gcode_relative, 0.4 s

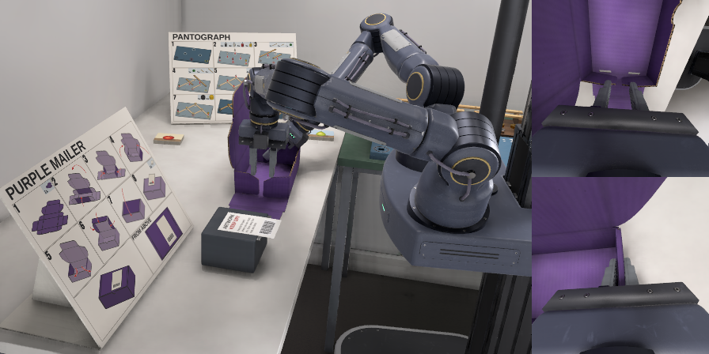R 469 -269 30, 65 -4 -76, -7 -100 0, 13. L 462 -55 74, -1 -5 -100, -100 7 0, 33. Base. Camera 332 1276 677, 8 -90 -42, -99 -11 4

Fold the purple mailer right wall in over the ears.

T1 G91 G1 X-0.4 Y0.9 Z-2.2 A-0.4 B-0.2 C0.1 S9.1
